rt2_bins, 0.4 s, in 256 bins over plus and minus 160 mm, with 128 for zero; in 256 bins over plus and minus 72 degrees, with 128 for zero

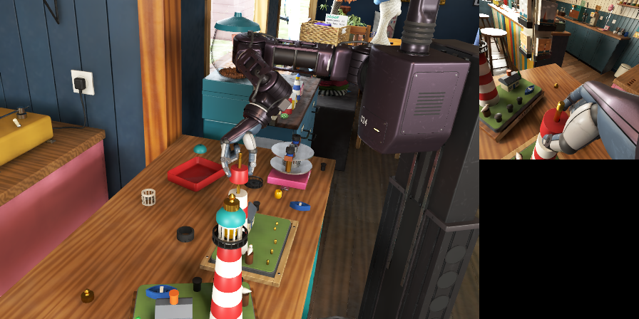R 458 64 225, -1 46 -89, 100 2 0, 21, tips 12 16 105, 13 61 105, 5 38 53, -8 36 47, -18 35 43. Base. Camera 668 855 652, -23 -87 -44, -97 23 5

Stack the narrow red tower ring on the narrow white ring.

0 128 129 109 128 128 128 234 127 119 130 127 137 130 128 128 128 128 128 128 128 128 128 128 128 128
